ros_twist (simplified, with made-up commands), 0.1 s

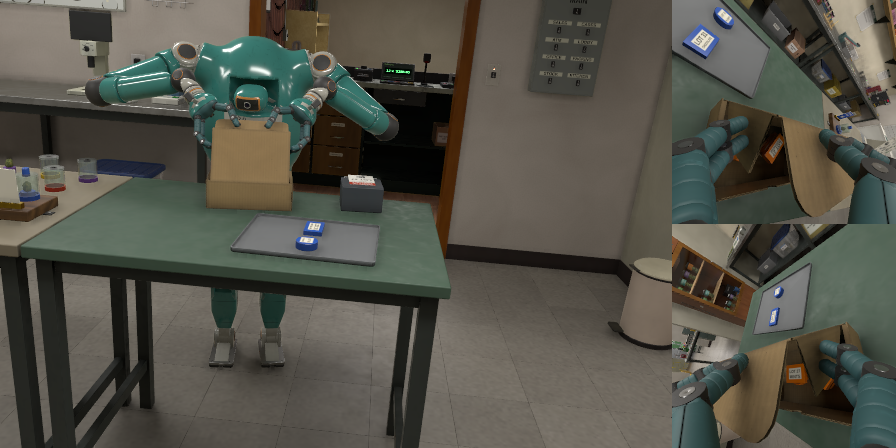R 515 -83 1017, 66 53 -53, 4 -73 -68, 78, tips 0 -48 146, 12 47 147, -12 46 147. L 518 81 1017, 63 -56 -54, -7 -73 68, 78, tips 0 48 146, 12 -47 146, -12 -47 147. Base. Camera 2216 6 1334, -94 14 -32, 12 99 7

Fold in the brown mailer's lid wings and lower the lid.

right_twist: {linear: {x: -0.072, y: 0.000, z: -0.070}, angular: {x: -0.11, y: -0.31, z: 0.52}}
right_gripper: {position: 0.077}
right_thumb: {thumb_x: 0.000, thumb_y: 0.000, thumb_z: 0.000}
right_index: {index_x: 0.000, index_y: 0.000, index_z: 0.000}
right_middle: {middle_x: 0.000, middle_y: 0.000, middle_z: 0.000}
left_twist: {linear: {x: -0.070, y: 0.002, z: -0.071}, angular: {x: 0.13, y: -0.27, z: -0.47}}
left_gripper: {position: 0.076}
left_thumb: {thumb_x: 0.000, thumb_y: 0.000, thumb_z: 0.000}
left_index: {index_x: 0.000, index_y: 0.000, index_z: 0.000}
left_middle: {middle_x: 0.000, middle_y: 0.000, middle_z: 0.000}
cmd_vel: {linear: {x: 0.000, y: 0.000}, angular: {z: 0.00}}
